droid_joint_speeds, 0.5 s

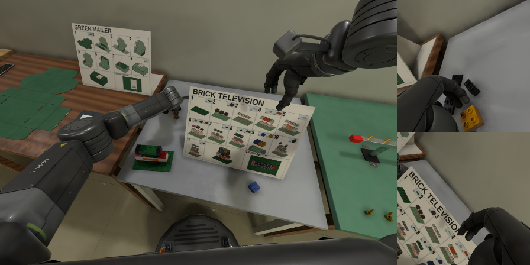R joints 139 63 -113 134 -97 77 -109, 380 -222 361, 0 0 -100, 100 1 0, 46, tips 15 16 125, 24 77 125, 6 77 126, -10 40 66, -22 39 60. L joints 68 9 -84 51 34 -59 70, 652 73 28, 0 0 -100, -98 -22 0, 44, tips 15 -17 124, 24 -76 125, 6 -76 125, -10 -40 66, -22 -40 59. Torso joints 293. Base. Camera 87 -7 634, 58 -4 -81, -7 -100 0

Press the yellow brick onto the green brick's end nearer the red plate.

[0.00, 0.00, 0.00, 0.00, 0.00, 0.00, 0.00, 0.52, 0.000, 0.000, 0.000, 0.000, 0.000, 0.000, 0.000, 0.000, 0.000, 0.000, 0.000, 0.000, 0.000, 0.000, 0.000, -0.02, -0.02, 0.00, -0.04, -0.02, 0.03, 0.00, 0.87, 0.002, -0.014, 0.000, -0.001, 0.018, 0.000, 0.000, 0.020, 0.001, 0.000, 0.000, 0.000, 0.000, 0.000, 0.000, 0.000, 0.000, 0.000, 0.000]
